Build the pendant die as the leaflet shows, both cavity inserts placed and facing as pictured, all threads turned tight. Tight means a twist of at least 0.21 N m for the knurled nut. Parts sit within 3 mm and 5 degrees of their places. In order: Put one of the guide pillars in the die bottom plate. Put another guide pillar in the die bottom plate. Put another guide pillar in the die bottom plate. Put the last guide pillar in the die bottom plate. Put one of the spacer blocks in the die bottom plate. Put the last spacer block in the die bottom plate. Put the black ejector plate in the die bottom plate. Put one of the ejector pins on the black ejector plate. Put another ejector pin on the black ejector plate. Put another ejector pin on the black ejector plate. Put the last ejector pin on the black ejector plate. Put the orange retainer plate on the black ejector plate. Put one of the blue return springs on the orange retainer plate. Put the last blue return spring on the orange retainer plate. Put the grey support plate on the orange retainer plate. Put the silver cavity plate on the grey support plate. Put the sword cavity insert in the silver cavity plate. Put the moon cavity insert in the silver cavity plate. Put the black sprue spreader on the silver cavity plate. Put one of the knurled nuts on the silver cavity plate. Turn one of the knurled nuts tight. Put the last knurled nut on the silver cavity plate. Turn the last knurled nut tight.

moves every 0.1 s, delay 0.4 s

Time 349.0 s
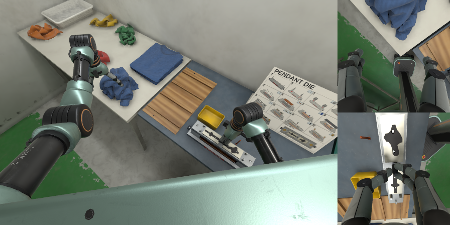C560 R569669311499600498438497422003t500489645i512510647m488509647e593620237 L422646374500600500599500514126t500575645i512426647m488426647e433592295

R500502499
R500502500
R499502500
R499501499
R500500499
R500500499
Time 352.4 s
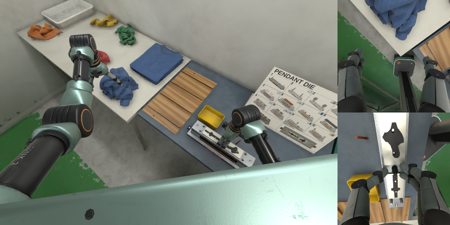C560 R569673311498600497438496422024t500479646i512521647m488520647e592621237 L422646374500600500599500514126t500575645i512426647m488426647e433592295

R527491487
R528500504
R520503519
R510502526
R503500518
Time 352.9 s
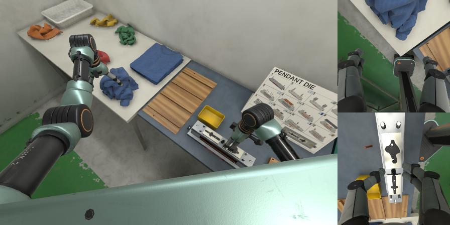C560 R575664306499600497438497422037t500472646i512526647m488527647e607612236 L422646374500600500599500514126t500575645i512426647m488426647e433592295

R500499506
hold
hold
hold
hold
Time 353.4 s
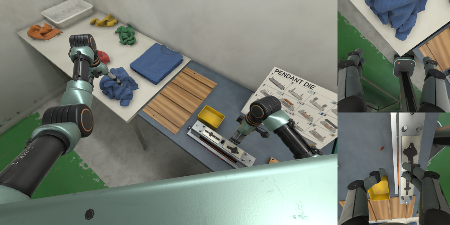C560 R583665314498600496438496422037t500472646i512526647m488527647e614607242 L422646374500600500599500514126t500575645i512426647m488426647e433592295

R500500500
hold
hold
hold
hold
